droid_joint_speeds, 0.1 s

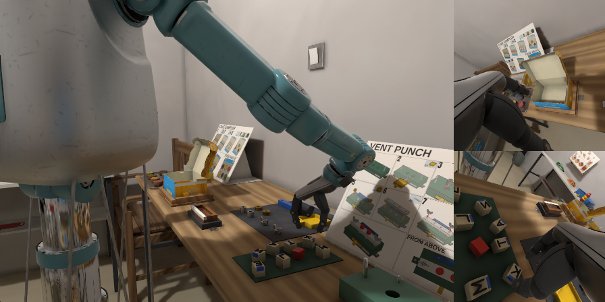R joints 11 45 -3 48 85 -81 -116, 311 -484 59, 0 0 -100, 21 98 0, 24, tips 15 20 124, 15 73 125, 6 43 74. L joints 23 -7 -31 126 -15 -115 22, 404 68 342, 0 0 -100, -100 0 0, 96, tips 15 12 123, 21 -106 124, 4 -106 125. Torso joints 485. Base. Camera -504 -581 370, 92 36 -14, 36 -93 -2

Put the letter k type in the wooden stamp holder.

[0.31, -0.14, -0.12, -0.56, -0.09, 0.01, -0.31, 0.75, 0.000, 0.000, 0.000, 0.000, 0.000, 0.000, 0.000, 0.000, 0.000, 0.00, 0.00, 0.01, -0.01, 0.00, 0.01, 0.00, 0.00, 0.000, 0.000, 0.000, 0.000, 0.000, 0.000, 0.000, 0.000, 0.000, 0.000, 0.000, 0.000, 0.00]
